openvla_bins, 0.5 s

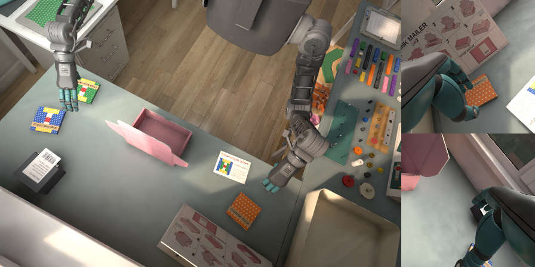R -474 -151 917, -21 45 87, 12 89 -44, 96, tips 15 -29 113, 21 119 116, 4 120 117, -12 120 113. L 250 169 897, -16 39 91, 61 -69 40, 33, tips 15 -23 124, 21 -71 125, 4 -71 125, -12 -72 121. Base. Camera 1814, 13 -34 -93

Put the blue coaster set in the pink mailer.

48 147 142 133 112 163 255 128 132 130 128 126 129 128 127 129 128 128 128 128 128 128 128 128 128 89 128 128 128 128 128 128 128 128 128 128 128 128 128 128 128
